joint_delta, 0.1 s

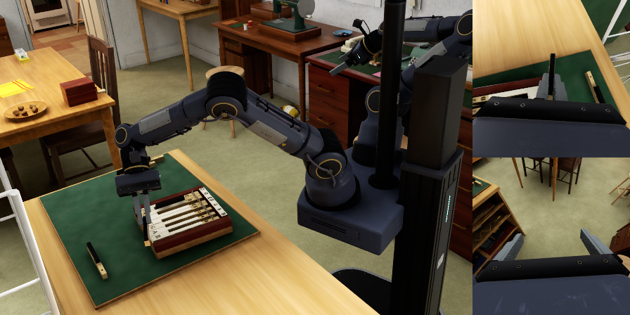R joints 13 -44 -14 137 13 37 119, 298 -308 247, 80 14 -59, 23 -97 9, 110. L joints 45 33 18 76 114 -91 129, 335 613 120, -54 43 -72, 63 77 0, 9. Torso joints 460. Base. Camera -545 1221 844, 59 -65 -48, -77 -63 -9

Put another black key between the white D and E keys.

R500500499500500500500500 L488462513587471548491491 B500500500
